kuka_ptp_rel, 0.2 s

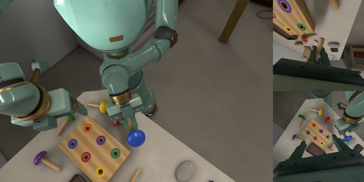R joints 84 33 -69 82 140 -135 100, 502 -189 1100, -16 9 -98, 1 100 9, 88. L joints 38 -6 -52 83 21 -105 92, 539 -26 943, 66 7 -75, -13 99 -2, 14. Torso joints 401. Camera 714 -29 1514, -50 8 -86, 25 97 -5

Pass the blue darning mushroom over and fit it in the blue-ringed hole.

R: PTP_REL {A1 1.36, A2 -7.71, A3 -0.43, A4 -13.77, A5 1.06, A6 -1.09, A7 -4.05}
L: PTP_REL {A1 0.67, A2 1.48, A3 -8.53, A4 1.73, A5 -9.88, A6 4.21, A7 0.29}
L: GRIP(0.4)
